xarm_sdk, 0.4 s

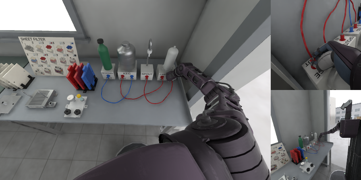R 481 -485 872, 32 -54 -78, 28 84 -47, 7, tips 13 29 103, 22 48 107, 6 51 106, -8 36 47, -19 35 43. Base. Head -22 56. Camera 110 -26 1484, 52 -21 -83, -38 -93 0
arm.set_servo_cartesian([480.9, -484.6, 871.6, -148.7, 24.8, 176.1])
arm.set_gripper_position(78)
arm.move_thumb(12.8, 29.4, 103.0)
arm.move_index(21.8, 48.0, 106.8)
arm.move_middle(6.5, 50.7, 106.0)
arm.move_ring(-8.5, 36.1, 47.3)
arm.move_little(-18.8, 35.1, 42.6)
base.move(0.0, 0.0, 0.0)
head.move(-22.1, 56.3)

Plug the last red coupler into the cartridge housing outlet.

arm.set_servo_cartesian([489.2, -491.0, 873.5, -148.2, 25.8, 176.1])
arm.set_gripper_position(0)
arm.move_thumb(19.1, 67.2, 80.5)
arm.move_index(13.4, 20.8, 93.6)
arm.move_middle(3.4, 24.7, 92.0)
arm.move_ring(-8.6, 35.8, 47.1)
arm.move_little(-18.6, 35.2, 42.5)
